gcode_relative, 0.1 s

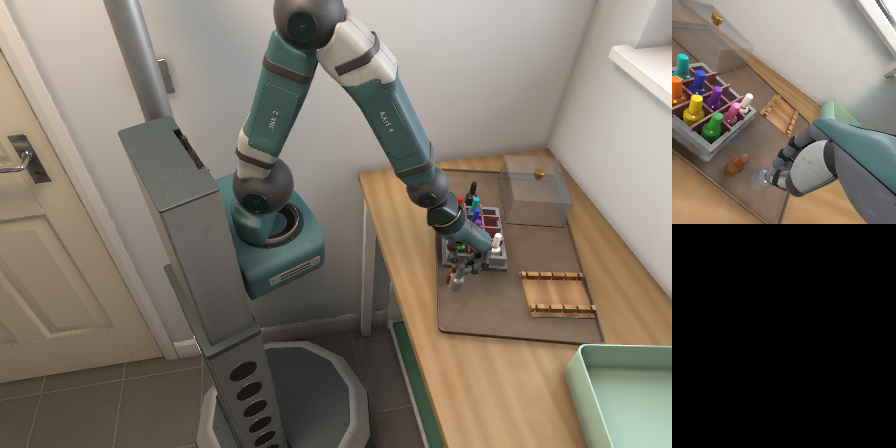R 373 -245 120, -8 6 -100, 76 -64 -10, 6, tips 15 37 124, 21 56 126, 4 59 126. Base. Camera -179 -677 908, 36 61 -71, 85 -52 -2

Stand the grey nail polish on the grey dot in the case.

G91 G1 X13.3 Y5.5 Z16.2 A-0.2 B-0.1 C1.8 S0.0
M100 (thumb) -0.1 1.7 -0.9
M100 (index) 0.6 -1.1 -0.8
